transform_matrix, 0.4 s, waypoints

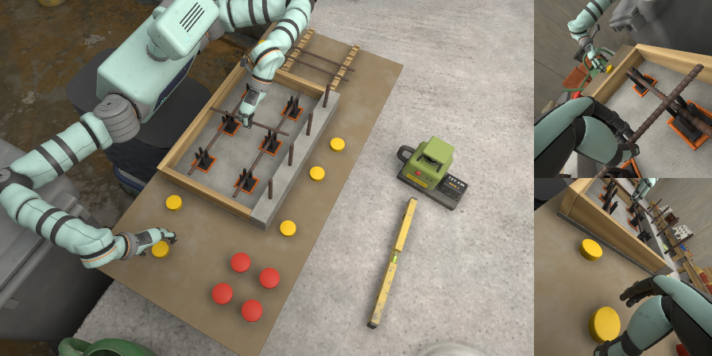R 437 -452 240, 1 0 -100, 50 87 0, 66, tips 12 0 105, 18 78 106, 3 78 106. L 469 -17 294, 0 0 -100, -1 100 0, 5, tips 13 -28 104, 18 -46 105, 3 -45 105. Base. Camera 844 -593 1217, -22 41 -88, 88 48 0
right matrix: -0.869 0.495 0.006 0.437 0.495 0.869 0.002 -0.452 -0.004 0.005 -1.000 0.240; gripper: 0.066; thumb: 0.012 0.000 0.105; index: 0.018 0.078 0.106; middle: 0.003 0.078 0.106
left matrix: -1.000 -0.005 0.000 0.469 -0.005 1.000 0.001 -0.017 0.000 0.001 -1.000 0.294; gripper: 0.005; thumb: 0.013 -0.028 0.104; index: 0.018 -0.046 0.105; middle: 0.003 -0.045 0.105
base: 0.000 0.000 0.000

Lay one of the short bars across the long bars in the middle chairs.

right matrix: -0.869 0.495 0.006 0.437 0.495 0.869 0.001 -0.452 -0.005 0.004 -1.000 0.240; middle: 0.003 0.078 0.105
left matrix: -0.997 0.063 -0.047 0.470 0.063 0.998 0.007 -0.018 0.047 0.004 -0.999 0.287; gripper: 0.000; thumb: 0.013 -0.036 0.102; index: 0.018 -0.042 0.104; middle: 0.004 -0.041 0.104
